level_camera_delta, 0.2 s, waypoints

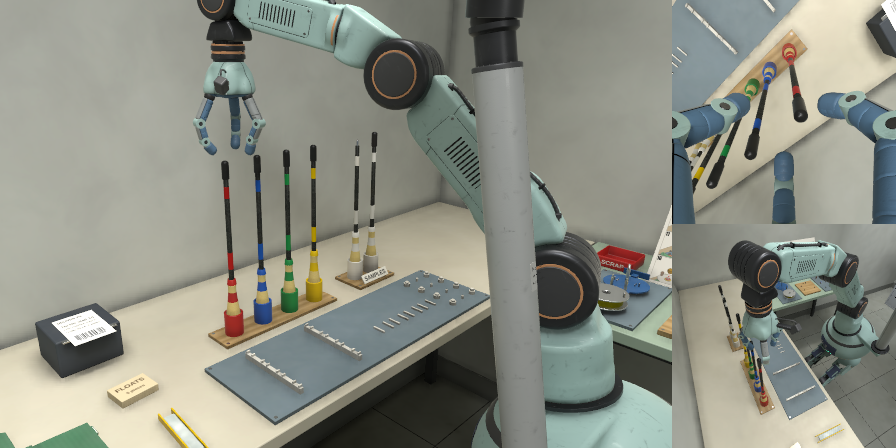R -190 206 1030, -1 100 -1, -88 0 47, 60, tips 0 -38 147, 33 19 147, -33 19 147. Base. Camera 603, 0 33 94, 100 -1 0

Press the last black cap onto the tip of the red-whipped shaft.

R526488487500500499501t500500500i501501500m500500500 B500500500
